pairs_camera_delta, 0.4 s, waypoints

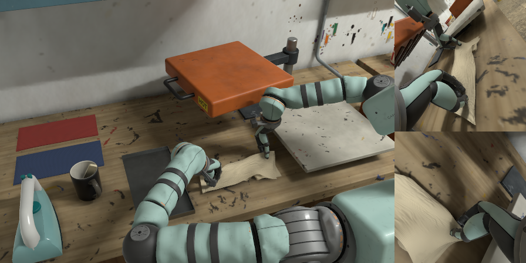R 224 77 1220, 18 98 12, -26 -7 96, 1, tips 14 28 105, 18 42 106, 3 43 106. L 46 157 1136, 3 77 63, -56 54 -63, 5, tips 14 -34 101, 17 -54 104, 3 -49 103. Camera 832, -1 -79 -61

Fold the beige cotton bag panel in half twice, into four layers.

R: position x=-1 y=+0 z=+0 rotation rx=+0.0 ry=+0.0 rz=-0.1 grip=-1 thumb thumb_x=-1 thumb_y=+3 thumb_z=-1 index index_x=+0 index_y=-2 index_z=-1 middle middle_x=+0 middle_y=-1 middle_z=+0 | L: position x=-2 y=+5 z=+1 rotation rx=-0.3 ry=-0.1 rz=+0.2 grip=+11 thumb thumb_x=-1 thumb_y=+8 thumb_z=+4 index index_x=+0 index_y=+0 index_z=+1 middle middle_x=+0 middle_y=-4 middle_z=+2
